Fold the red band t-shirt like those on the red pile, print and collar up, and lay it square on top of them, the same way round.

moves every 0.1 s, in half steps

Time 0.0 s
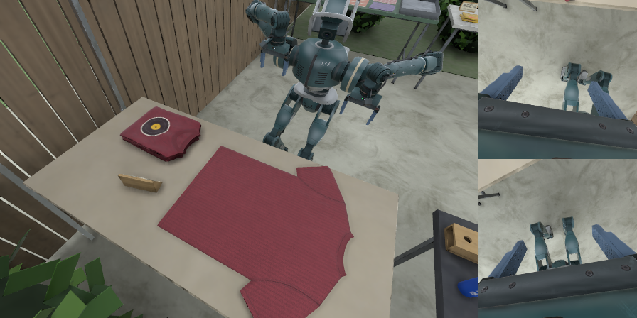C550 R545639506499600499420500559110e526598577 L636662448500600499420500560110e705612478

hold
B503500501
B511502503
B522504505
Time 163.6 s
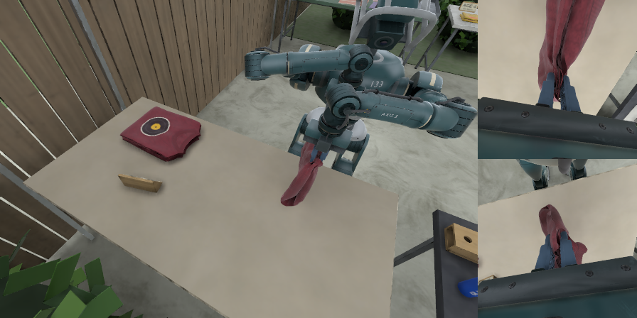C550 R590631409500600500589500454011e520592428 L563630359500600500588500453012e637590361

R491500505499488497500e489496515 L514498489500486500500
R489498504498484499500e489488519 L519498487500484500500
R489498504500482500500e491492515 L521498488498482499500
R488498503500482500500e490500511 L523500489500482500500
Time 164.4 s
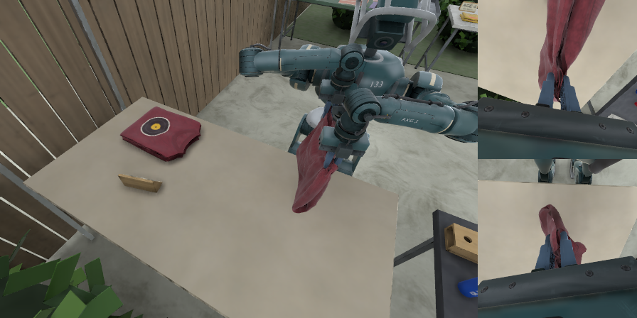C550 R585631410501600500597499478010e515592433 L572630354499600500598501478012e646590357

R482498500500478500500e487496518 L528498493498478499500
R483500499500478500500e489508510 L528500493498478499500
R482500496500476500500e489512508 L528500493500476500500e527492495
R480498495500476500500e489502515 L528498493501474498500e528490497
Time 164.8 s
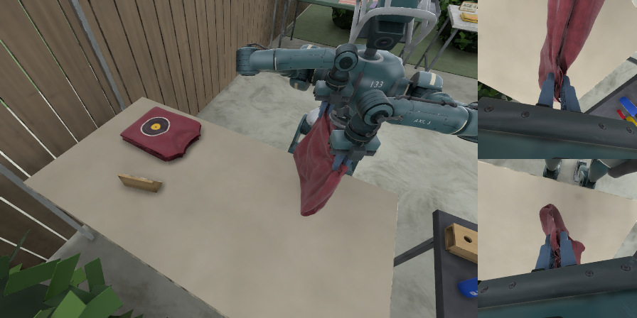C550 R581631410501600500600499497010e513593436 L579629352500600500600500498011e652588356

R480498495500476500500e488492521 L529498496501476498500
R480498495500474500500e490498517 L530498496500476500500
R478498494500474500500e490508511 L529500498500474500500
R477498492500474500500e489504515 L531500499500472500500
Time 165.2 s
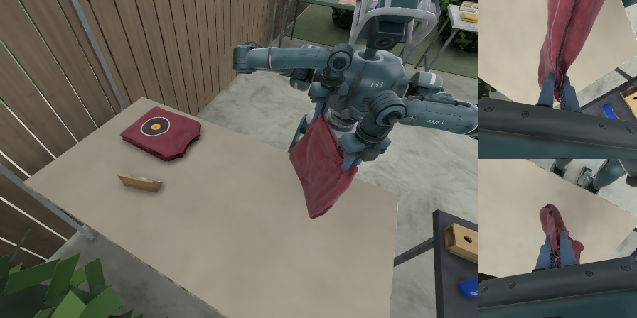C550 R576630408501600500599499516010e510593439 L586629351500600500599500517011e659587355

R476500489500472500500e492494518 L530498501500472500500
R476500489500472500500e491500515 L530498503500472500500
R477498487500472500500e491508509 L529498505500472500500
R477498487500472500500e493502510 L528500506500472500500
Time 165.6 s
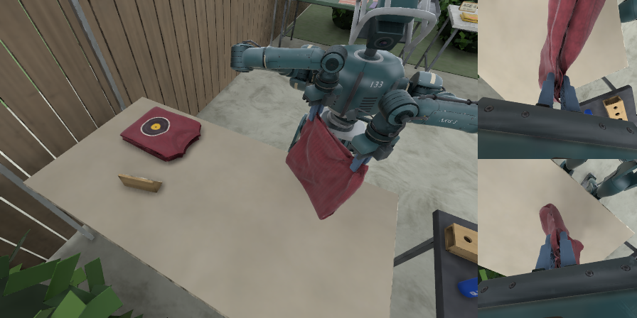C550 R571630406500600500594499535010e508593443 L591629352500600500594501535011e666586354

R476500485500470500500e493494514 L530500507500470500500
R475498482500470500500e495498511 L528498511501470498500
R475498482500470500500e495506506 L527498513501470498500
R474498479500470500500e495504506 L525498514500470500500
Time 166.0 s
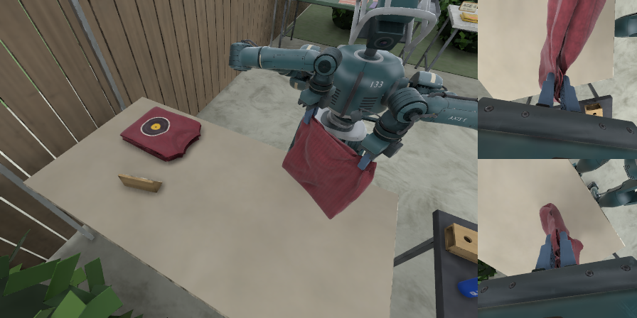C550 R566630402500600501584499555010e507593445 L597629354500600500583500555011e672585355

R476500480500470500500e496496509 L524498515500470500500
R477498478500468500500e497498505 L523498517500470500500
R476498476500468500500e497504501 L519500520500468500500
R476500476500468500500e499500502 L518500522500468500500
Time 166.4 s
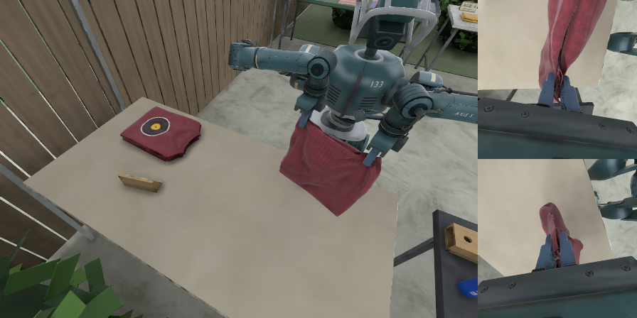C550 R560630397500600501566499575009e506593446 L603629359500600500566501575011e677583355

R479500475498468499500e500494504 L516498523500470500500
R479498475498468499500e502496501 L515498525501468498500
R479498475500470500500 L512498526501468498500
R480498473500468500500 L509498528500468500500
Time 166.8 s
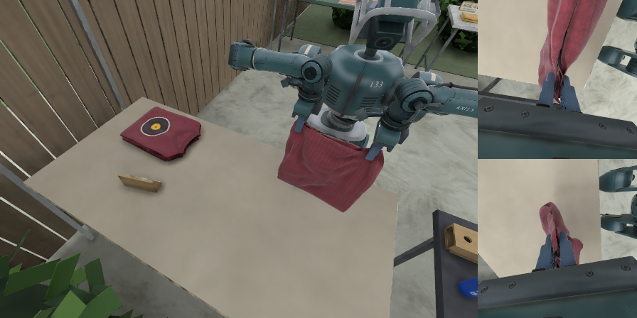C550 R555630392500600501550499587009e506593445 L606629363500600500549500587011e680581357

R480498471500468500500e504500491 L506498529500468500500
R480498471499468502500e506488496 L504498530500468500500
R483498470497468501500e507490494 L503500532500470500500
R485500471498468499500 L501498531500470500500
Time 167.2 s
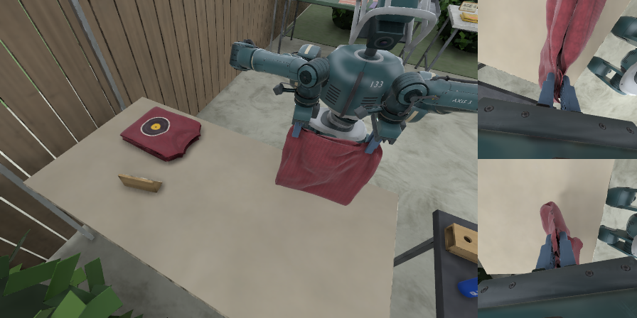C550 R551629385500600501524500597009e508592444 L607629371500600499524501597011e681578359

R487500472500470500500 L496498531500468500500
R487500472500470500500 L494498532500468500500
R487498472500468500500 L491498533500470500500e489478515
R489498473498468499500e510494489 L489500533500470500500e486476516
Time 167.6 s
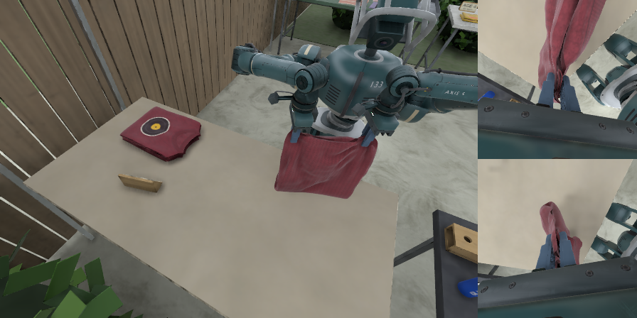C550 R548629379500600501501499600009e509594440 L605628378500600499501501600011e679574361

R489498475498470499500e511484494 L487500532500470500500e484478515
R491498476500470500500e511488490 L487498533500470500500
R492500474500470500500e511498485 L484498534502470501500
R492500474498472499500 L480498533500470500500
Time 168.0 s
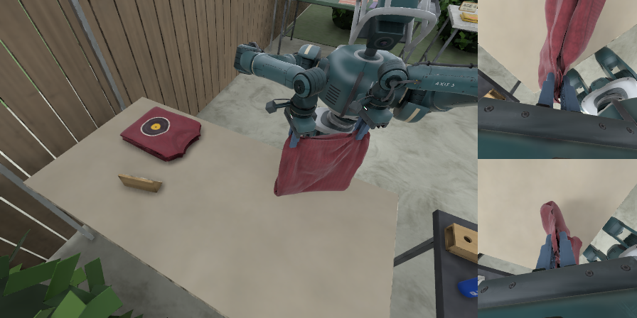C550 R546629373500600501478499598009e512592438 L602628386500600500478500598011e675570365

R494500475497472501500 L478498532500470500500
R495498478499472502500 L478498529500472500500
R499498479500472500500 L478500529500472500500
R498498481500472500500 L476500528500472500500
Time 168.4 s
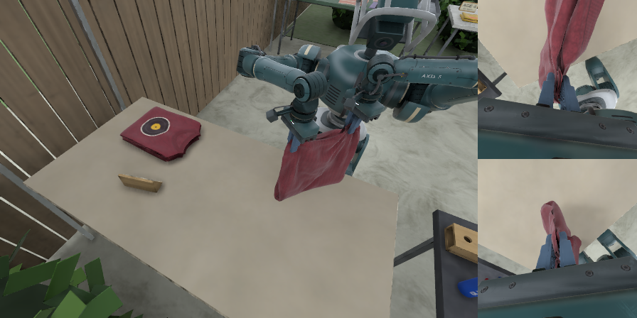C550 R545629368499600500458499591009e514593434 L597628392501600499458501591011e668566368

R497500483500474500500 L474498528500474500500
R500500482500474500500 L472498527499476502500e472480522
R500500482500474500500 L472500527501476503500e473480525
R500498485498476499500 L473500525502474501500
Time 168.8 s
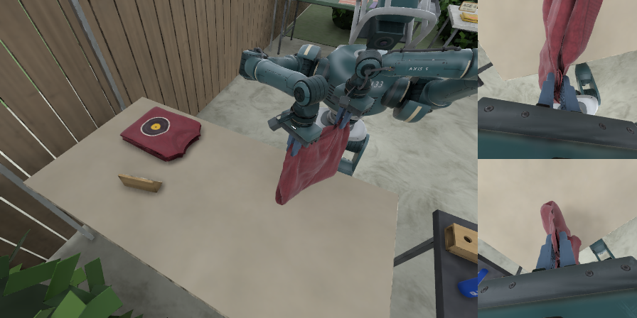C550 R544629365499600501441499581009e516593431 L591628398500600500442500581011e662562373

R501498487498478499500 L474498523500476500500
R501498487500478500500 L472498522500478500500
R503500488500476500500 L470498521500478500500
R503500488500478500500 L473500520500478500500
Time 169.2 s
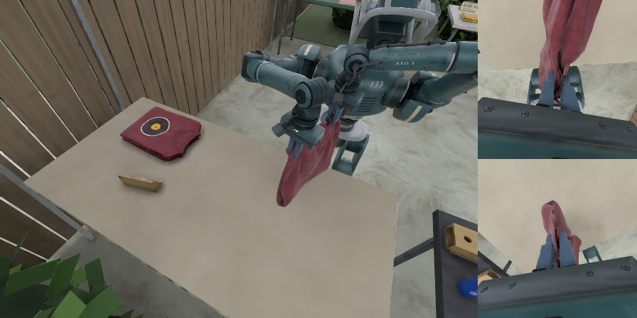C550 R545629362499600500430499571009e518594429 L585628403500600500430500571011e655560378

R502500490500480500500 L474500519500478500500
R502498492500480500500 L473498516500478500500
R503498493500480500500 L473498516500480500500e476492524
R505500494500480500500 L473500516499482502500
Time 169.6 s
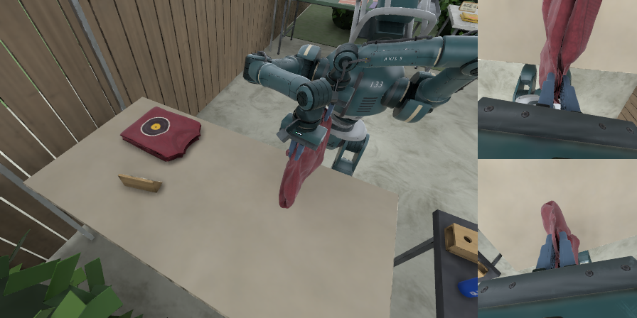C550 R545629360499600501420499559009e519594427 L579628406501600500419501559011e649558382

R504500495498482499500 L474500514499482502500e475502511
R504498495498484499500e503492499 L474498512500482500500e475510502
R502498496500486500500 L477500511502484501500e477510502
R501500498500490500500 L488500507e486504502
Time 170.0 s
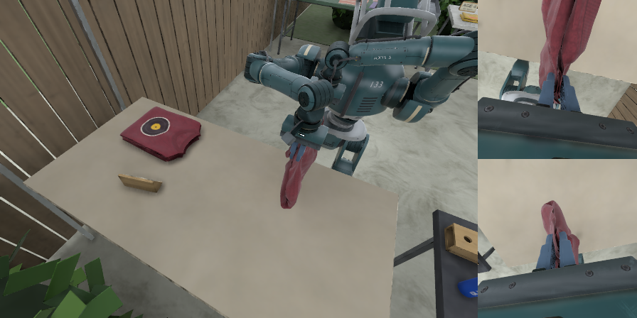C550 R546629359500600500412500548009e520593427 L574628410500600500412500548011e643559384

L496498503500498500500e496500500
hold
hold
hold
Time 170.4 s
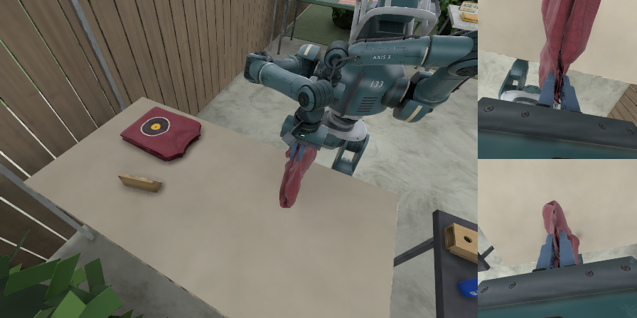C550 R546629359500600500412500547009e520593427 L573628410500600500412500547011e643559384

hold
hold
hold
hold
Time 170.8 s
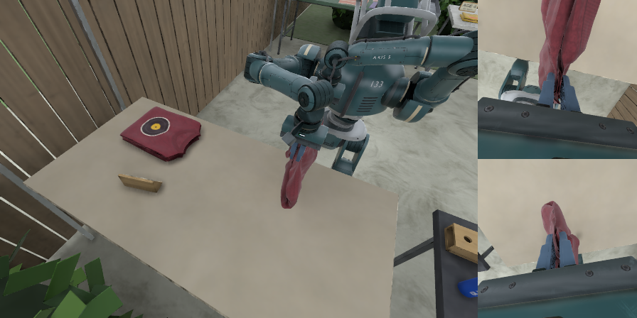C550 R546629359500600500412500547009e520593427 L573628410500600500412500548011e643559384

B500499500
B500497500
B500495500
B500493500
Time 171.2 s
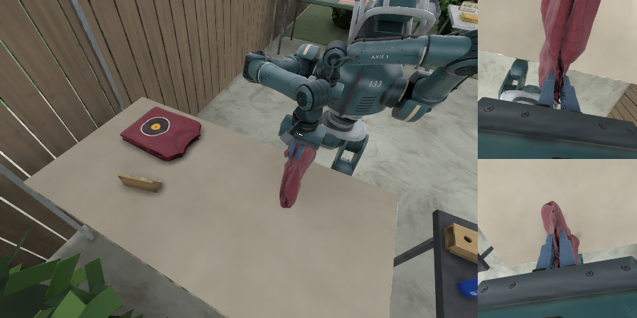C550 R545629360500600500412500547009e519593427 L572628410500600500412500548011e642559385

B500491500
B500489500
B500488500
B500486500
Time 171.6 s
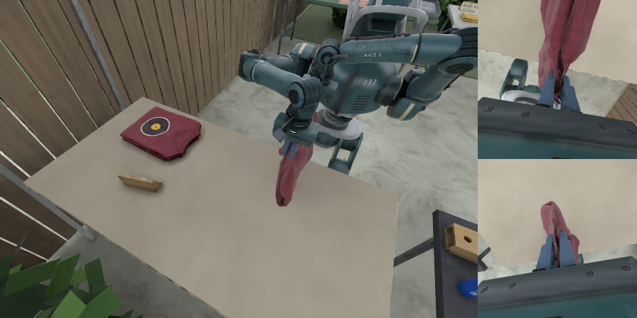C550 R540629362500600500412500547009e515593429 L568628413500600500412500548011e638559387

B500484500
B500482500
B500481500
B500480500
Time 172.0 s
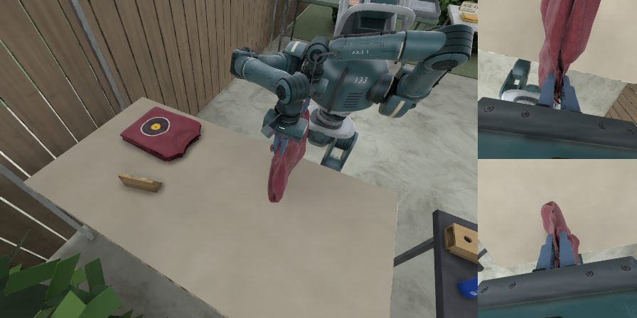C550 R533629366500600500412500547009e508593433 L561628417500600500412500548011e631559390

B500478500
B500476500
B500475500
B500474500
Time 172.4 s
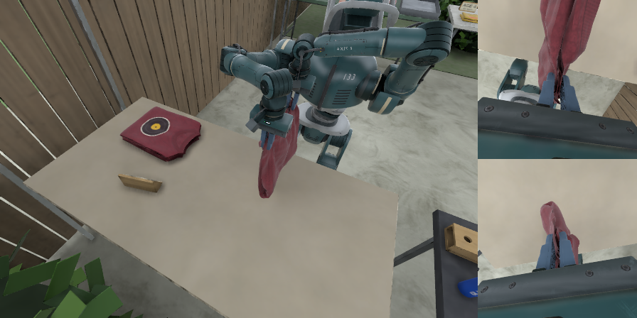C550 R525629370500600500412500547009e499593438 L553628421500600500412500548011e622559395

B500472500
B501471500
B501469500
B500468500
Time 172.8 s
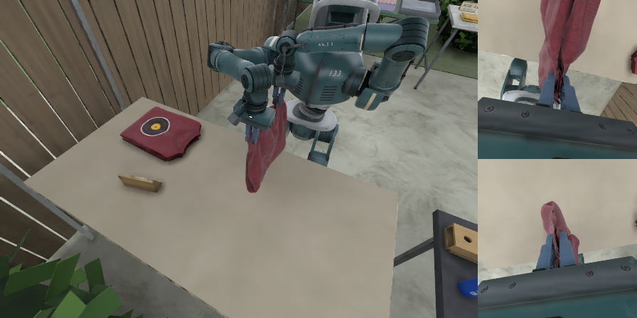C550 R514629376500600500412500547009e488593444 L541628427500600500412500548011e611559401

B500467500
R502498501 B500466500
B500466500
B500464500
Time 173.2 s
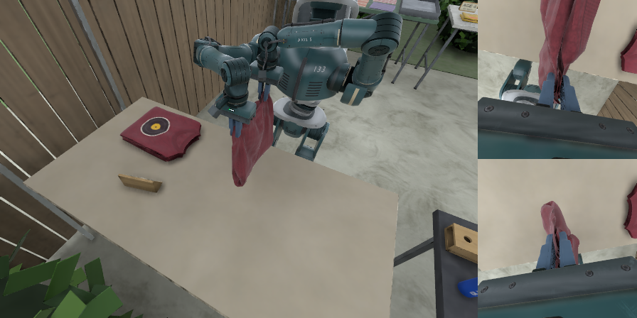C550 R501629383500600500412500547009e475593451 L528628434500600500412500548011e598559408

B500463500
L499500502 B500463500
B500462500
B500461500
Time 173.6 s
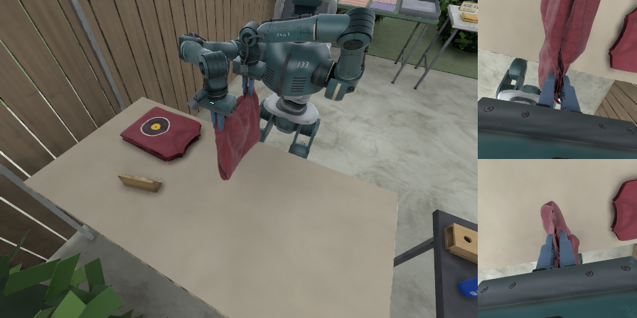C550 R485629392500600500412500547009e460593459 L512628443500600500412500548011e583559416

B500461500
B500461500
B500460500
B500460500
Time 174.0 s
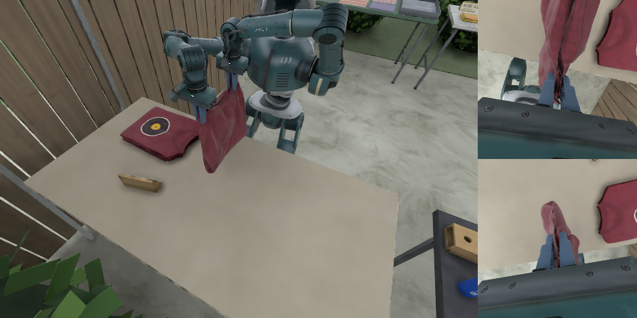C550 R469629401500600500412500547009e445593467 L496628451500600500412500548011e568559425

B500460500
B501460500
B501460500
B500460500
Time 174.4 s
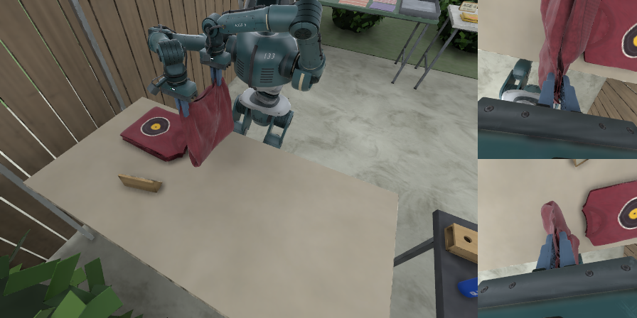C550 R453629409500600500412500547009e429593475 L481628460500600500412500548011e552559433

B500459500
B500460500
B500460500
B500461500
